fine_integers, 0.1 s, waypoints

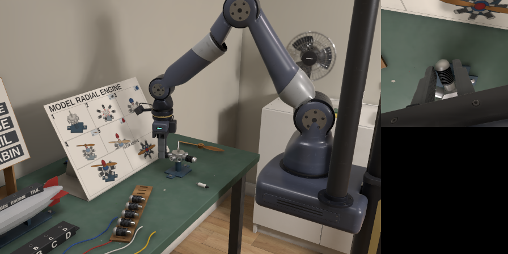R 499 142 67, 0 1 -100, 43 -90 -1, 28. Base. Camera -212 1162 625, 48 -80 -35, -86 -52 2
49946,14240,6716,-30568,-6924,18,2780,0,0,0

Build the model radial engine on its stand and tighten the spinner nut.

49898,14407,7816,-30608,-6930,-19,2780,-43,1,4
